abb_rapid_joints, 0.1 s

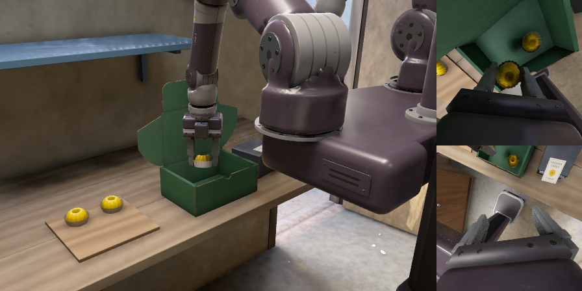R joints 8 4 11 136 34 33 109, 322 -157 324, 6 30 -95, 56 -80 -22, 94. L joints -18 58 2 100 6 17 149, 466 53 120, 4 -4 -100, -69 -72 0, 51. Torso joints 830. Base. Camera -309 658 538, 71 -60 -36, -64 -76 0
T_ROB_R: MoveAbsJ [8.2,3.9,11.1,135.5,34.3,33.0,108.7], vmax, fine, tool0;
T_ROB_R: g_MoveTo 94.0;
T_ROB_L: MoveAbsJ [-17.7,58.0,2.2,99.8,5.7,17.0,148.6], vmax, fine, tool0;
T_ROB_L: g_MoveTo 50.9;
Set_torso [830.2];
Set_base [0.0,0.0,0.0];

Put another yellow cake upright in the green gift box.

T_ROB_R: MoveAbsJ [8.1,4.0,11.0,135.4,34.3,33.1,108.8], vmax, fine, tool0;
T_ROB_L: MoveAbsJ [-17.7,61.1,3.0,97.6,6.3,15.4,148.0], vmax, fine, tool0;
T_ROB_L: g_MoveTo 49.9;
